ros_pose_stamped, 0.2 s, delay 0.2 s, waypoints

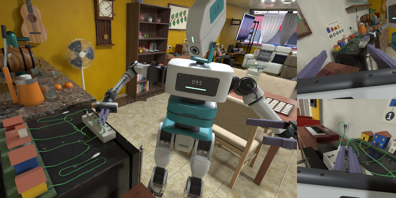R 303 -454 82, 94 31 -13, 31 -95 1, 11. L 422 213 290, 7 -100 -7, -99 -6 -15, 128. Base. Camera 962 -28 590, -88 -23 -42, -28 96 7
right_pose: {position: {x: 0.3028, y: -0.4538, z: 0.0817}, orientation: {x: -0.741, y: -0.122, z: -0.653, w: 0.099}}
right_gripper: {position: 0.0108}
left_pose: {position: {x: 0.4221, y: 0.2130, z: 0.2905}, orientation: {x: 0.496, y: -0.537, z: 0.533, w: 0.426}}
left_gripper: {position: 0.1280}
base: {forward: 0.0000, left: 0.0000, turn_left: 0.000}

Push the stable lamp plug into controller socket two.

right_pose: {position: {x: 0.3034, y: -0.4557, z: 0.0817}, orientation: {x: -0.741, y: -0.122, z: -0.653, w: 0.099}}
right_gripper: {position: 0.0000}
left_pose: {position: {x: 0.4231, y: 0.2134, z: 0.2902}, orientation: {x: 0.496, y: -0.537, z: 0.532, w: 0.426}}
base: {forward: -0.0003, left: -0.0002, turn_left: 0.000}
